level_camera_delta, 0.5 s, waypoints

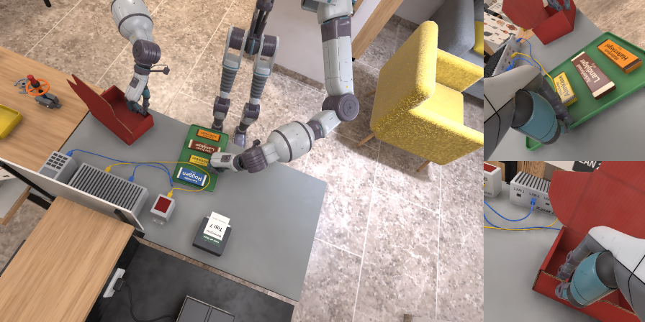R -238 1112 718, 14 98 -11, -61 0 -79, 0, tips 22 47 153, 32 65 155, 6 65 154. L 112 1162 478, -1 100 -2, 98 1 -22, 0, tips 19 -55 151, 29 -65 155, 6 -63 153. Base. Camera 1992, 17 90 41, 98 -18 0

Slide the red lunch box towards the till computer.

R502500499500499499500t502523491i497484493m500494497 L499503498500501499500t504485495i500517493m501503499 B500500500
